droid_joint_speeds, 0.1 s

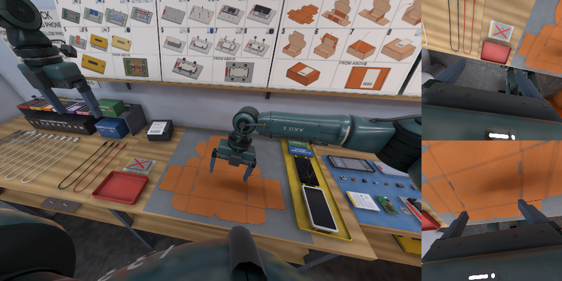R joints 91 18 -98 93 -81 77 -105, 422 7 104, -11 14 -98, -3 -99 -13, 110. L joints -9 125 12 94 124 -88 10, 397 446 317, 0 0 -100, 0 -100 0, 110. Torso joints 392. Base. Camera 113 15 510, 75 14 -65, 18 -98 0

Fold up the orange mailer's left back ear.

[0.32, -0.20, -0.37, -0.06, 0.03, -0.08, 0.08, 0.00, 0.00, 0.02, 0.01, -0.03, 0.02, -0.03, -0.01, 0.00, -0.013, 0.000, 0.000, 0.00]
